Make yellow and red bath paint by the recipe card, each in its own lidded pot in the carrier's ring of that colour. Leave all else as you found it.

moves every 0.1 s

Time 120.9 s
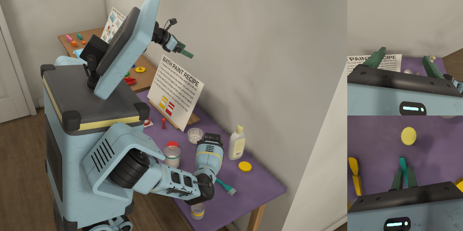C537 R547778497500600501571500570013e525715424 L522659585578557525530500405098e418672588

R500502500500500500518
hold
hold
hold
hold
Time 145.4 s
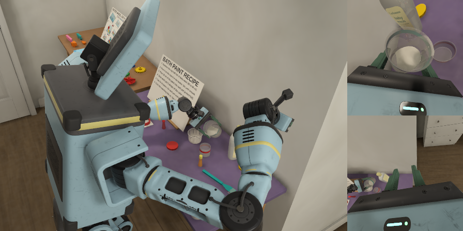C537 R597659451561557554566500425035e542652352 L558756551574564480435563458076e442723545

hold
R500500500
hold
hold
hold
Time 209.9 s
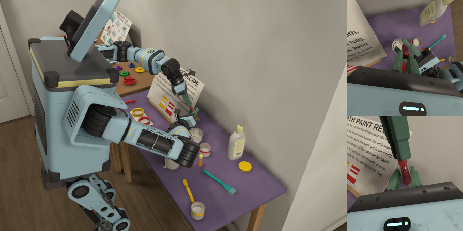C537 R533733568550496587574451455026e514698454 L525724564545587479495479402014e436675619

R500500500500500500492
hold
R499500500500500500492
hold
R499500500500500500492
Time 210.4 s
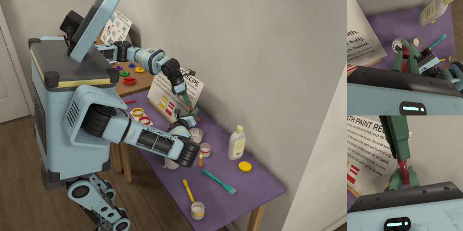C537 R533733568550495587574450455019e514698454 L525724564545587479496479402014e436675619

hold
hold
L500499500495492502500
L500499500490482504500
L501499500485472506500
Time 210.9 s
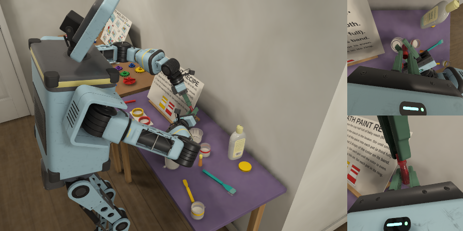C537 R532732568549496587575450455019e514698454 L525723565545587479514470406014e435676619

L501500499481464508500
L501500499480460509500
L500499500480460510500
L500499500479461510500
L501500499479461509500e499508498
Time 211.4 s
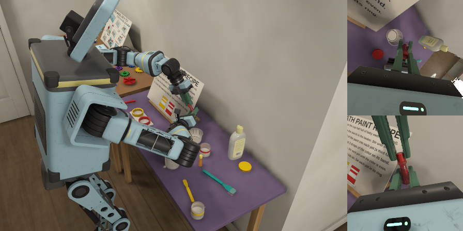C537 R533732568550496587574451455019e514698454 L525723565545587478576450458014e435682617

L500500499480461509500
L500499499480461509500
L501499499479461509500
L501499500479461510500
L500499500480460510500
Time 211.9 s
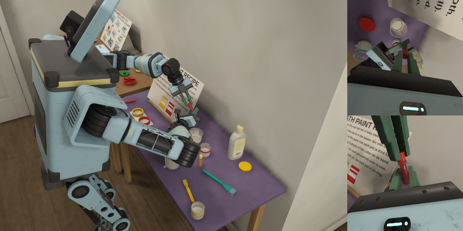C537 R533732568550496587574451455019e514698454 L525723565544587479585466539014e434688615

L500499499480460509500
L501499499480461509500
L501499499479461509500
L501499499479461509500
L500499499480461509500
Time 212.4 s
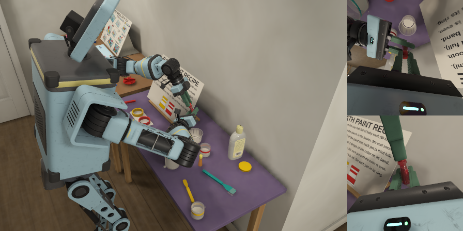C537 R533732568550495587574451455019e514698454 L525723565545587479535505594014e434695611

L501499499480461509500
L501499499480461509500
L501499500480461509500e499511491
L501499500479461509500
L501499499479460509500
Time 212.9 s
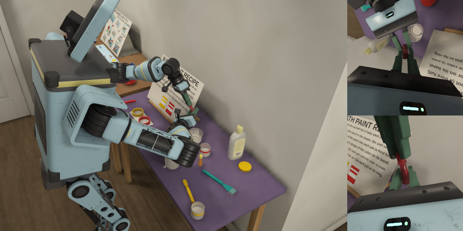C537 R533732568550496587574451455019e514698454 L525723565544587478460541582014e433701606

L500499499480461509500
L500499499480461509500
L501499499480461509500
L501499499480461509500
L501499500480461509500e500511485
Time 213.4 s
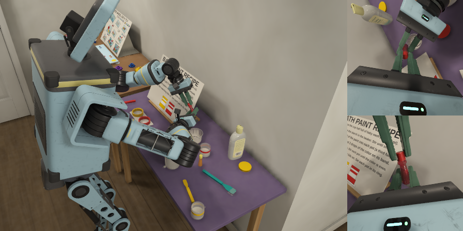C537 R533732568550495587574451455019e514698454 L525723565544587478413548513014e433708597

L500499500480460509500
L500499500481462508500
L500499499484469507500
L501500499489478505500
L501500499494488503500
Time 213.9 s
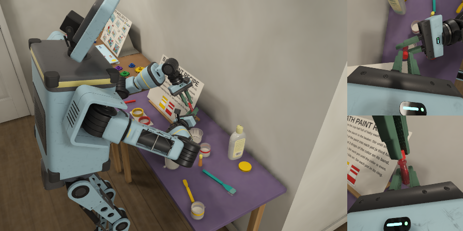C537 R533732568550495587574451455019e514698454 L525723565545587479418531452014e434713589

hold
hold
L495490502
L491483504
L493488503
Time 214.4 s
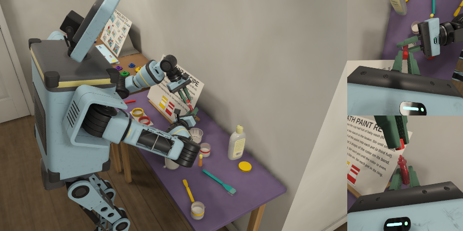C537 R532733568550495587574450455019e514698454 L522718566545586478419530450014e434713589

L498497501
hold
R501500500
hold
hold
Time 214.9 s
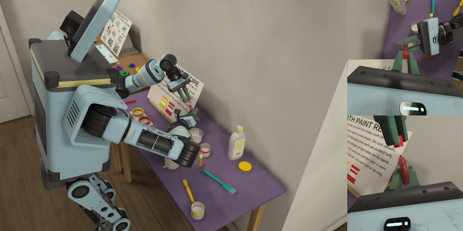C537 R533733568550495587574450455019e514698454 L522718566545587478418530451014e434713589

R498507490496500507500 L495495510503505499500e496496512
R497514480491501514500 L490490521505510497500e492494522
R496516475490501516500 L485485531507515496500
R495517474489501517500 L482484536509518496500
R495517473489501518500 L482483538510519496500
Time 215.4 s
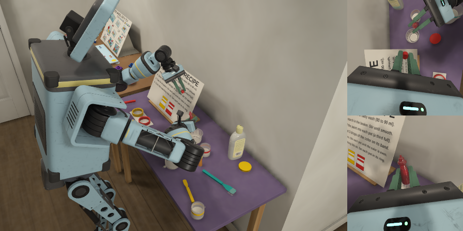C537 R530740556549523584585465461019e516693444 L515711580545587479412541476014e429710601

R495517474489501518500e508480483 L483484536509518496500
R495517474489501518500e508478485 L485486530507515497500
R494516473489500518500e507478486 L489489523505511498500
R494516473490501517500e506477487 L495494512503506498500
R494517473489501517500
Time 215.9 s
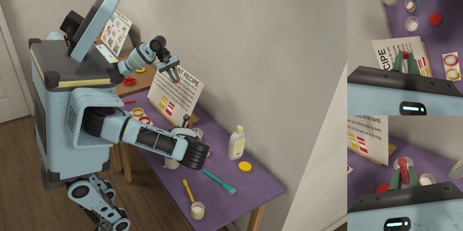C537 R527749542537554576593488464019e520682436 L509706592545586478411546500014e424705612

R494515475490501516500 L500500500
R495513477491500515500
R497508487494500509500
R499502496
hold
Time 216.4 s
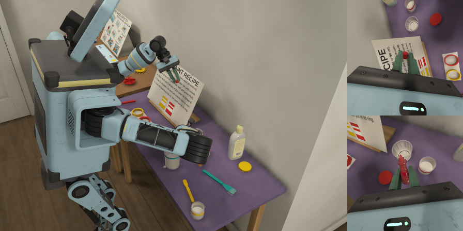C537 R524754534526567569593500465019e522674434 L509706592545586478411546500014e423705612

hold
L500500500
hold
hold
R504501502503510509509
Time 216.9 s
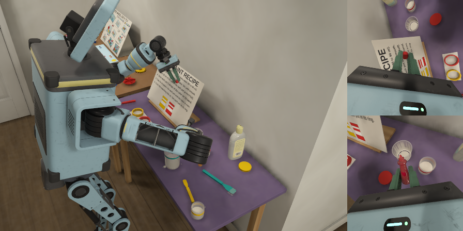C537 R525754534527567569593502463019e522674434 L509706592545586478411546500014e423705612

R507502503505520519500
R508503504505524522500
R508503504506525522509
R508503504506526523500
R508502504506526523500
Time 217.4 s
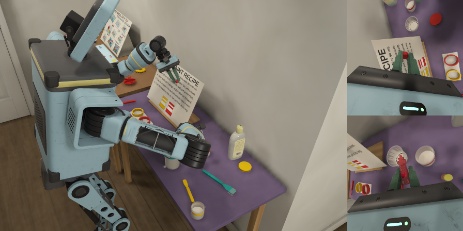C537 R529755536528572563556541428020e521679434 L509706592545586478411546499014e423705612

R507502505506525523509
R507503504505524522500
R508503504505525522500
R508503504506525523500
R507503504506525523500
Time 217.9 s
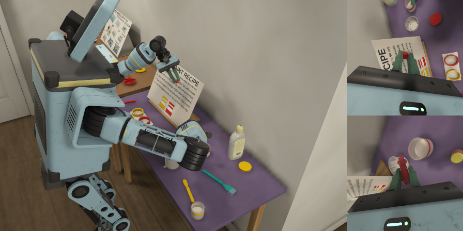C537 R533757539525577559502560420020e520683436 L509706592545586478411546499014e423705612

R507502505507526522500
R508502505507527521500
R509502505507527521500
R509502506508527520500
R509502506508527520500e496510504
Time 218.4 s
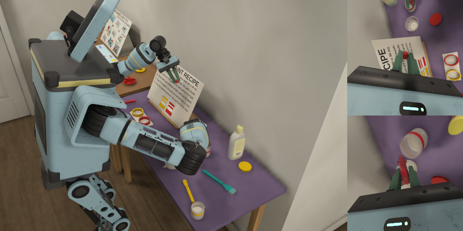C537 R538758542522579558435556448020e517690438 L509706592545586478411546499014e423705612

R508502505508527520500e496510505
R509502506508527519500e495511505
R508503505507526519500
R507501505506523516500
R504501503504514510500
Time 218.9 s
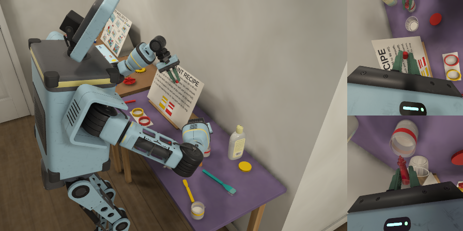C537 R542759545522579558406533490020e515695441 L509706592545586478411546499014e423705612

R502501500
hold
hold
hold
hold
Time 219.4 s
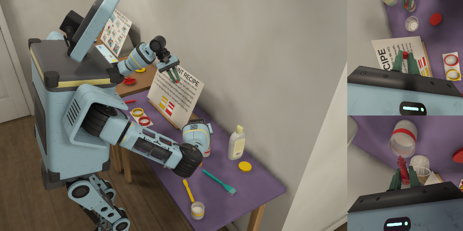C537 R543759545522579558405530494020e515696441 L509706592545586478411546499014e423705612

hold
hold
hold
hold
hold
